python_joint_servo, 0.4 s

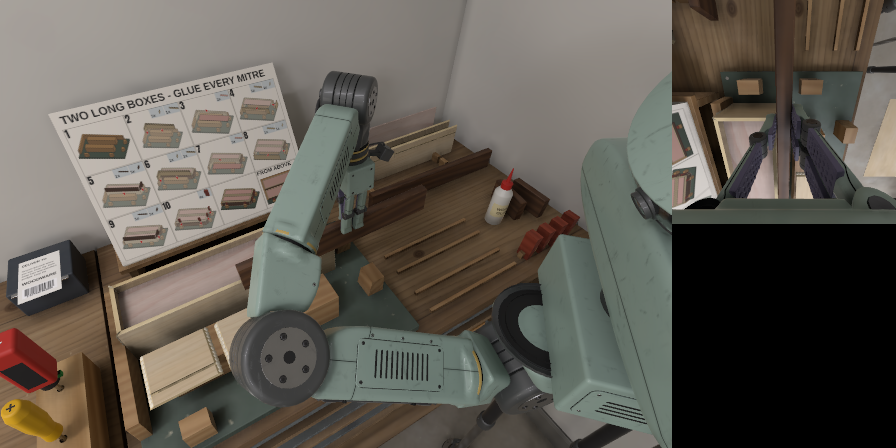R joints -29 110 58 113 58 109 41, 533 -199 185, 0 0 -100, -70 71 0, 18. Torso joints 598. Base. Camera 414 300 693, 19 -67 -71, -96 -27 -1
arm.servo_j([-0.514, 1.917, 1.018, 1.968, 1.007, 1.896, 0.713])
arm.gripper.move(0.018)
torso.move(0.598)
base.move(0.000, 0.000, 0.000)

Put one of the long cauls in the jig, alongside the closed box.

arm.servo_j([-0.576, 1.889, 1.139, 2.089, 1.074, 1.763, 0.730])
arm.gripper.move(0.000)
